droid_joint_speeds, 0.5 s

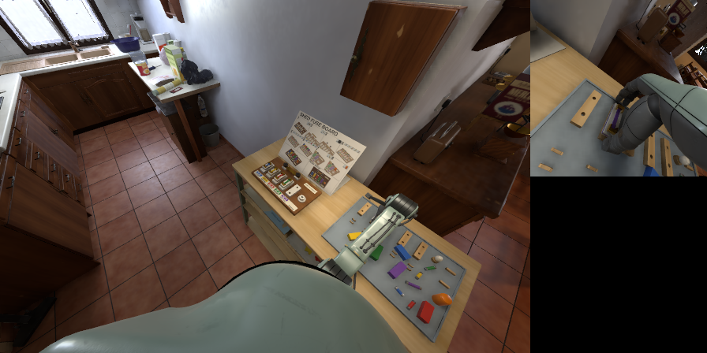R joints 34 28 84 1 -75 -1, 653 -359 869, 0 0 -100, 84 -54 0, 89, tips 19 2 149, 31 110 150, 8 110 150, -13 49 80. Torso joints 637. Base. Camera 103 24 1614, 62 21 -76, 32 -95 0

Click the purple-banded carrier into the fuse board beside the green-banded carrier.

[0.00, -0.01, -0.01, 0.00, 0.02, 0.00, 0.31, 0.000, 0.012, 0.000, 0.000, -0.008, 0.000, 0.000, -0.009, 0.000, 0.000, 0.000, 0.000, 0.000, 0.000, 0.000, 0.000]
